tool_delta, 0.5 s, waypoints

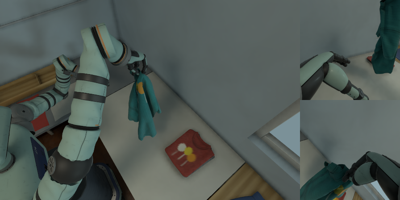R -57 408 390, 0 100 0, 77 0 63, 0, tips 8 43 101, 16 27 98, 2 50 109. L -283 645 513, 38 69 -62, -85 0 -53, 81, tips 13 10 104, 18 -88 105, 3 -89 105. Base. Camera 980, -2 83 56, 100 3 0

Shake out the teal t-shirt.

R498500516500500472500t510527482i498490492m503477487 L541460518491521505475t500481501i500515501m500513500 B500500500
